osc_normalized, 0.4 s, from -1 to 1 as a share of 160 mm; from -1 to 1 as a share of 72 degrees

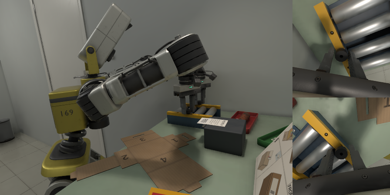R 423 -113 75, 0 0 -100, -98 -20 0, 36. L 546 -11 73, 0 0 -100, -100 -6 0, 33. Base. Camera 80 -738 301, 24 95 -21, 96 -26 -9

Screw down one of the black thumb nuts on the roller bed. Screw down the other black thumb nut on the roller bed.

[0.001, 0.001, 0.000, 0.000, 0.000, 0.706, 0.40, 0.001, 0.002, -0.002, 0.000, 0.001, 0.708, 0.40, 0.000, 0.000, 0.000]
